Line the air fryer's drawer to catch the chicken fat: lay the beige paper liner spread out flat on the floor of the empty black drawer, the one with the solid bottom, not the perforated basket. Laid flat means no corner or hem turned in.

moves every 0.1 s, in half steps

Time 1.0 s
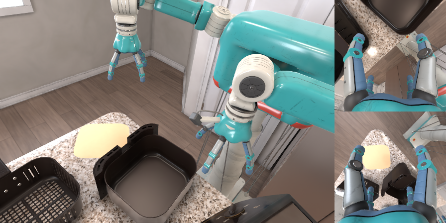C541 R478588400501600501572500430126t500427623i572500623m500572623r428500623e485543471 L547598325501600500428500569126t500573623i573500623m500427623r427500623e615553304

R502498501 L502498501
hold
R498502499499498502500
R492512494496496503500e496522500
R487522489495492506500e493536496 L501496503
R480530486494490508500e492546494
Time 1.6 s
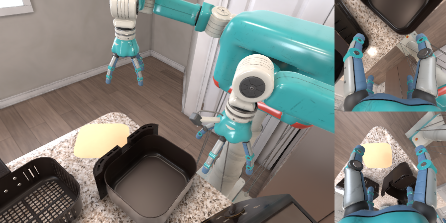C541 R476592398497600498575501433126t500427623i572500623m500572623r428500623e484547471 L546598325501600500428500569126t500573623i573500623m500427623r427500623e615553304

R477536484491490509500e492556494
R471542486489492508500e494564499
R467548490489492508500e497572505 Le500500500
R462550499488494510500e501578512
R462548506488498510500e505578513
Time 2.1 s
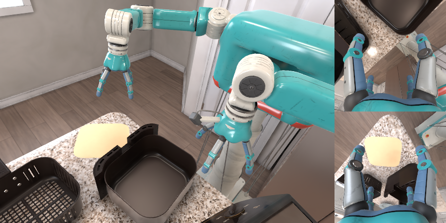C541 R467605395490599488579500439126t500427623i572500623m500572623r428500623e483564471 L546598325501600500428500569126t500573623i573500623m500427623r427500623e615553304

R463548513491502509500e508574515
R463544520492504507500e511566519
R467538522494504508500e512552521
R473530523496504507500e512544517
R482522518498504504500e509530513
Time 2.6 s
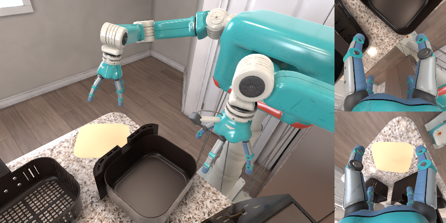C541 R458616399484597483577502436126t500427623i572500623m500572623r428500623e486581476 L546598325501600500428500569126t500573623i573500623m500427623r427500623e615553304

R492510512e505518507
hold
R502498501499500502500
hold
hold
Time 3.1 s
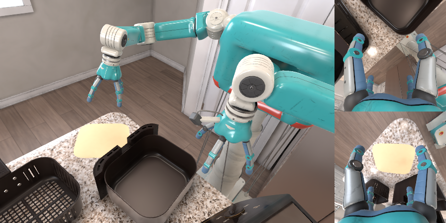C541 R457617400483597482577502436126t500427623i572500623m500572623r428500623e487583477 L546598325501600500428500569126t500573623i573500623m500427623r427500623e615553304

hold
hold
R503494504
hold
hold
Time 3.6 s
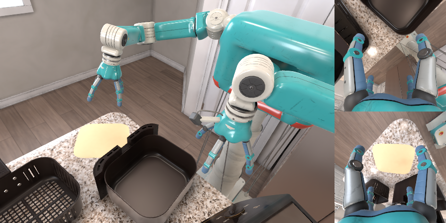C541 R457616400483597482577502436126t500427623i572500623m500572623r428500623e487583477 L546598325501600500428500569126t500573623i573500623m500427623r427500623e615553304

R502496501
hold
Rt500502500i499500500m500499500r501500500
R500514487503500499500t500510500i490500500m500490500r510500500
R493536468504500495500t500512500i488500500m500488500r512500500
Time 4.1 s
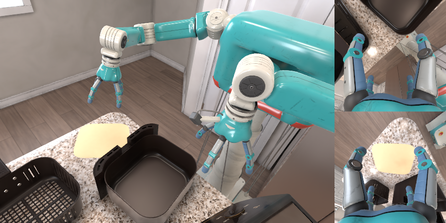C541 R457619398484597484577502436119t500434624i567500624m500567624r433500624e487583476 L547598325501600500428500569126t500573623i573500623m500427623r427500623e615553304

R489556450509500491500t500511499i489500499m500489499r511500499
R488570443512500488500t500507499i490500499m500490499r510500499
R489580441513500486500t500506500i489500500m500489500r511500500
R491582446513500486500t500505500i488500500m500488500r512500500
R493580459512500488500t500505500i495500500m500495500r505500500
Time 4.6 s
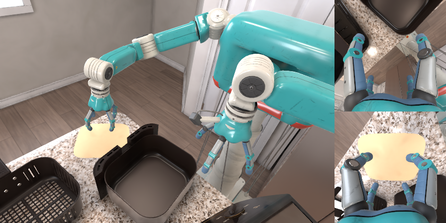C541 R454639384496600495577500436091t500446623i550500623m500550623r450500623e488589454 L546598325501600500428500569126t500573623i573500623m500427623r427500623e615553304

R494576471510500489500t500506500i495500500m500495500r505500500
R496560485507500495500t500508500i496500500m500496500r504500500
R500542496504500497500t500499500
R502522501t500509500i480500497m500480497r520500497
R501506503500500500500t500502500i499500500m500499500r501500500
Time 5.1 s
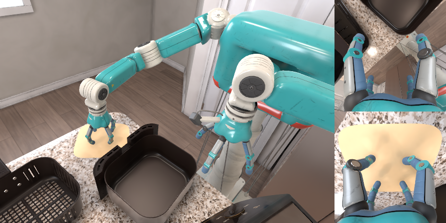C541 R453652381500600500577500436071t500454623i538500622m500538622r462500622e492592442 L546598325501600500428500569126t500573623i573500623m500427623r427500623e615553304

Rt500504500r498500500
Ri508500501m500508501
hold
R501502503t500499500i503500500m500503500r497500500
R501506503
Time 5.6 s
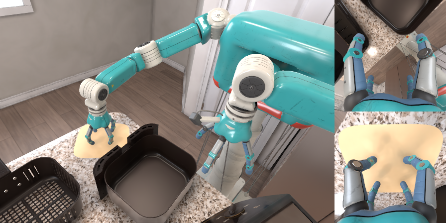C541 R453653381500600500577500436077t500455623i545500623m500545623r455500623e492592442 L546598325501600500428500569126t500573623i573500623m500427623r427500623e615553304

R502510501
R502510501
R502510501
R502508501
R502512501
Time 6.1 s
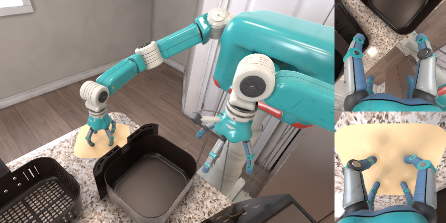C541 R453654381500600500577500437078t500454623i546500623m500546623r454500623e493592441 L547598325501600500428500569126t500573623i573500623m500427623r427500623e615553304

hold
R505510504500498500500r499500500
R509510509500494500500
R516510517500488500500
R522510524502480501500i501500501
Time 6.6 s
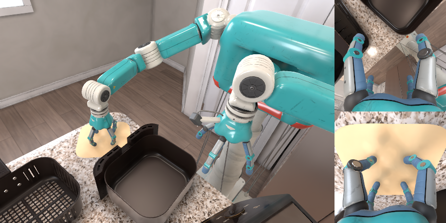C541 R455655382500600500581500442078t500454623i545500622m500546623r454500623e493593443 L547598325501600501428500569126t500573623i573500623m500427623r427500623e615553304

R524510529502474501500r499500501
R525512530500470500500i502500502m500501501r499500501
R524512532500466500500r499500501
R524512532502464501500i504500502
R524512532502462501500i506500501
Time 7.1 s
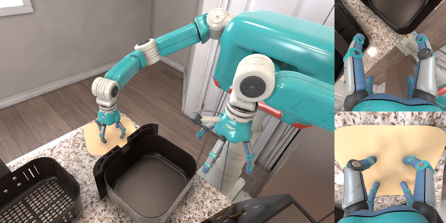C541 R460654388500600500594500465078t500454623i543500623m500546623r453500624e491595454 L547598325501600500428500569126t500573623i573500623m500427623r427500623e615553304

R525512530500462500500m500502500
R525512530500462500500i506500501
R525512530500462500500i506500501
R526512533500464500500i506500501
R526512533500466500500
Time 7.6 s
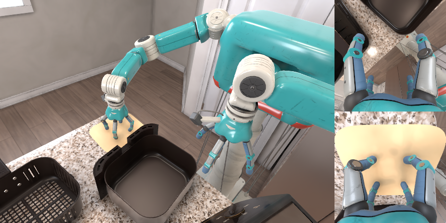C541 R467655395500600500600500501079t500454623i545500623m500546623r453500624e490595463 L547598325501600500428500569126t500573623i573500623m500427623r427500623e615553304

R524512532500468500500i507500500r500500499
R525512530500472500500
R523512527500478500500
R516512521500486500500
R511512514
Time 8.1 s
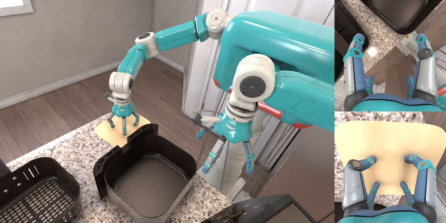C541 R472655400500600500598500521077t500454623i547500623m500544623r453500623e490594470 L547598325501600500428500569126t500573623i573500623m500427623r427500623e615553304

R506512510500498500500i505500501m500504501
Rm500505501
Ri504500501
Rt500502500i502500501m500501501r502500501
R507498508495500502500t500510500i491500501m500491501r510500501 L502498501
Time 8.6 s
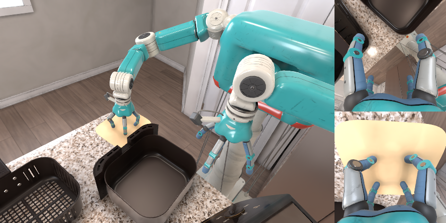C541 R472655400500600501598500521076t500454623i547500623m500544623r453500623e490594470 L547598325501600500428500569126t500573623i573500623m500427623r427500623e615553304

R512480512490500506500t500512500i488500500m500489500r512500500 L503498499
R519470525482502514500t500511500r512500500 L507496499
R531470542476502517500t500505500i495500500r505500500 L512494497
R540480555473502518500t500503500i495500500m500497500r504500500 L515492496
R544488564473502518500t500504499i494500499m500495499r505500499 L515492496
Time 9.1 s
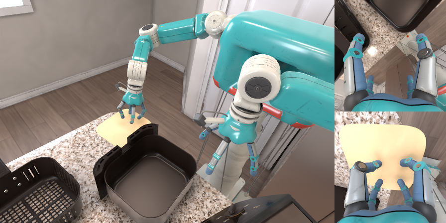C541 R479649410487597482597516518052t500467623i535500624m500533623r466500623e492590489 L549597324501600500428500569126t500573623i573500623m500427623r427500623e617553303

R543498561473502518500t500501500i498500500m500500501r501500500 L518494495
R541506558473502518500i498500500m500500501r501500500 L520494492
R535516546474500516500r499500500 L520494492
R525524535474500516500t500499500 L520492492
R513528520473502518500 L519494494
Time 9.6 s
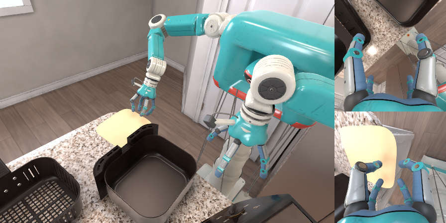C541 R487653422472587459593535510051t500468623i532500623m500533624r468500623e502586512 L554596322500600500428500569126t500573623i573500623m500427623r427500623e621553300

R505528507473502518500 L517494493
R497522496476502517500 L517494493
R488514488480502514500 L513496495
R479504474487502509500e522548495 L511496496
R472498462 L506496496
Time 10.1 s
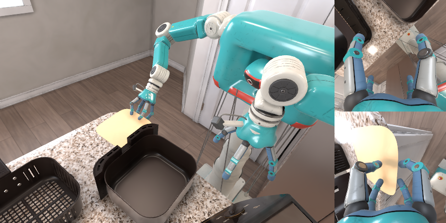C541 R484657418461574445588547501052t500468623i532500623m500532624r467500623e512597517 L557595320501600500428500569126t500573623i573500623m500427623r427500623e625552298

R477496469499500502500
R489496486 L502498501
hold
hold
hold
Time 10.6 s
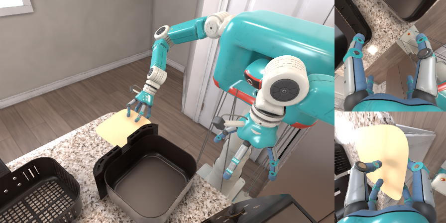C541 R482657414461574445588547501052t500467623i532500623m500532624r467500623e510600514 L557595320501600500428500569126t500573623i573500623m500427623r427500623e625552298

hold
hold
R500500500 L502496501
hold
hold
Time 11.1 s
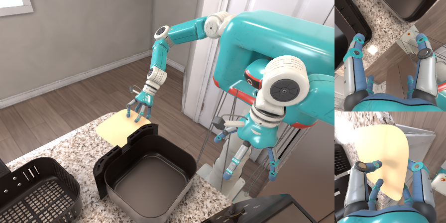C541 R482658414461574445588547501052t500467623i532500623m500532624r467500623e510600514 L557595320501600500428500569126t500573623i573500623m500427623r427500623e625552298

hold
R503488504t500505500i495500500m500494499r505500500
R503478504t500509500i491500500m500490499r509500500
R505480504t500512500i489500500m500488500r511500500
R505486504t500502499i496500499m500496499r503500499
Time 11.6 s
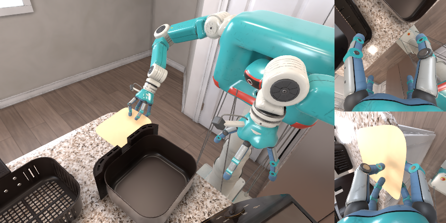C541 R483655415461574445588547502033t500477623i524500623m500523623r476500623e510598514 L557595320501600500428500569126t500573623i573500623m500427623r427500623e625552298

R504484506t500503499i493500498m500494498r506500498
R503480504t500506500i493500500m500495500r506500500
R501476498t500510501i490500501m500491501r510500501
R498472495t500510501i491500501m500491501r509500501
R495470493t500505500i495500500m500495500r504500500
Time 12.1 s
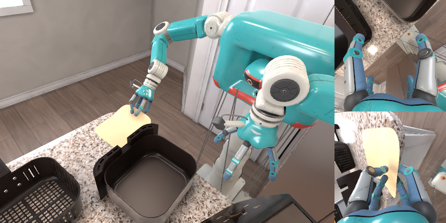C541 R482649415461574445588547501015t500486624i514500624m500514624r485500623e509595515 L557595320501600500428500569126t500573623i573500623m500427623r427500623e625552298

R495472493t500501499m500498499
Rt500504498i493500497m500494497r506500498
R500492500t500501500i499500500m500498500r503500500
Rt500502499i496500498m500497498r503500498
Rt500501501i499500501m500500501r501500501
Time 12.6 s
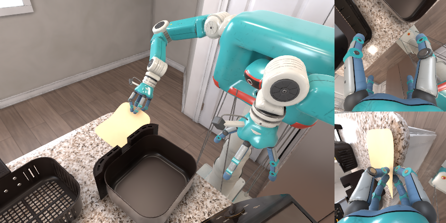C541 R482646414461574445588547501008t500489622i510500622m500510622r489500622e507594514 L557595320501600500428500569126t500573623i573500623m500427623r427500623e625552298

Rt500501500i499500500m500499500r501500500
Rt500502499i497500498m500497499r503500499
Rt500501500i500500501m500499500r502500500
R502498501t500502499i496500498m500497498r503500498
Rm500498499r503500499e496496498
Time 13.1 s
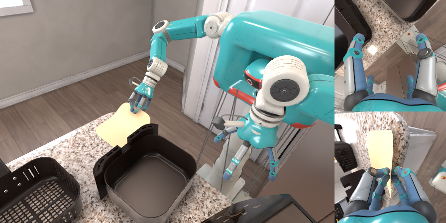C541 R482646414461574445588547501005t500490622i508500622m500509622r490500622e507594514 L557595320501600500428500569126t500573623i573500623m500427623r427500623e625552298

Rt500502499
hold
hold
hold
R494480490504500497500
R484460479510500494500
